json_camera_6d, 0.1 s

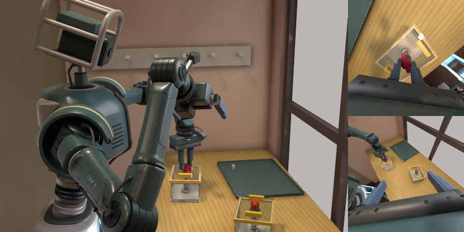R 65 -5 1024, 37 40 84, 92 -3 -39, 110. L 44 184 1539, 2 97 25, -86 15 -49, 24. Base. Camera 684, -2 -97 -25
{"right": {"position": [0.065, -0.005, 1.024], "rotation": [0.135, -0.914, 0.383, 0.918, -0.030, -0.395], "gripper": 0.110}, "left": {"position": [0.044, 0.184, 1.539], "rotation": [0.514, 0.202, -0.834, -0.858, 0.149, -0.492], "gripper": 0.024}, "base": [0.000, 0.000, 0.000]}

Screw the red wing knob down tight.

{"right": {"position": [0.065, -0.005, 1.024], "rotation": [0.135, -0.914, 0.383, 0.918, -0.030, -0.394], "gripper": 0.110}, "left": {"position": [0.043, 0.186, 1.540], "rotation": [0.501, 0.204, -0.841, -0.865, 0.146, -0.480], "gripper": 0.016}, "base": [0.000, 0.000, 0.000]}
